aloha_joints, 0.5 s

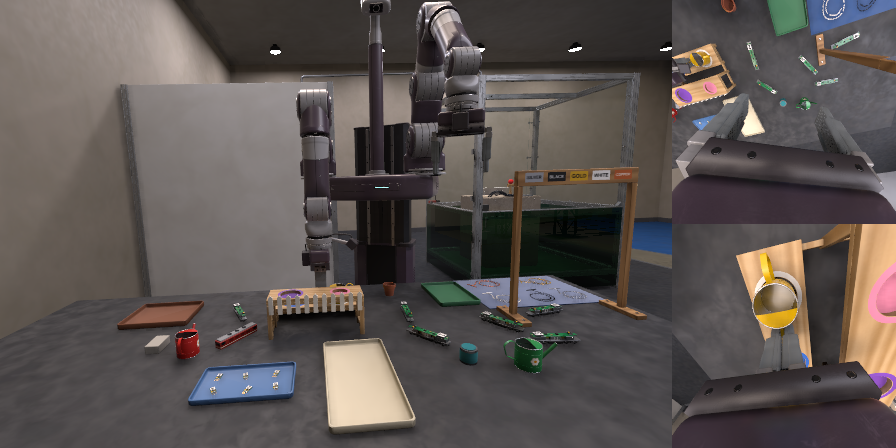R joints -25 59 20 95 1 7 88, 387 -37 60, -1 0 -100, 90 43 -2, 5. L joints 22 9 5 125 0 42 -22, 341 302 373, 0 0 -100, 0 100 0, 94. Torso joints 850. Base. Camera 1123 322 352, -91 -38 -13, -38 92 -3
[0.384, 0.154, 0.084, 2.177, 0.001, 0.727, -0.384, 1.00, -0.433, 1.035, 0.352, 1.650, 0.019, 0.117, 1.538, 0.05, 0.850, 0.000, 0.000, 0.000]

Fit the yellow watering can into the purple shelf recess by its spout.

[0.383, 0.154, 0.084, 2.177, 0.001, 0.727, -0.384, 1.00, -0.409, 0.830, 0.325, 1.779, 0.017, 0.212, 1.567, 0.00, 0.850, 0.000, 0.000, 0.000]
